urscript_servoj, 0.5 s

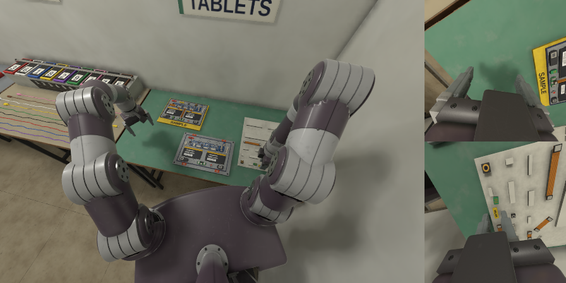R joints 35 6 37 130 1 8 -99, 240 -313 46, 0 0 -100, 90 -44 0, 27. L joints 6 40 19 71 0 50 23, 546 242 87, 1 0 -100, 50 -87 1, 94. Torso joints 678. Base. Camera 10 -15 719, 51 -11 -85, -21 -98 0
servoj([0.6056, 0.0967, 0.6392, 2.2726, 0.0090, 0.1352, -1.7286]) # right
rq_move(182) # right
servoj([0.1125, 0.6917, 0.3323, 1.2355, 0.0066, 0.8728, 0.4030]) # left
rq_move(0) # left
set_torso([0.678])
set_base([0.000, 0.000, 0.0000])

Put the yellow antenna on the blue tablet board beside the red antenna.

servoj([0.6049, 0.1123, 0.6560, 2.2610, -0.0157, 0.1121, -1.7060]) # right
set_base([0.000, 0.000, 0.0002])
